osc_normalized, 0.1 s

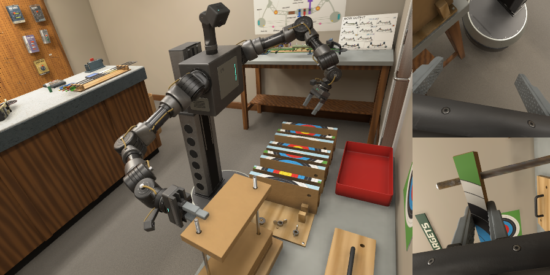R 450 -799 270, 100 -9 0, 0 0 -100, 20. L 500 216 125, -44 -30 -85, -57 82 0, 110. Base. Camera 761 -1162 785, -51 70 -50, 85 51 -14

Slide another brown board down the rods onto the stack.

[-0.003, 0.004, -0.170, 0.000, 0.000, 0.000, 1.00, 0.000, 0.000, 0.000, 0.000, 0.000, 0.000, -1.00, 0.000, 0.000, 0.000]
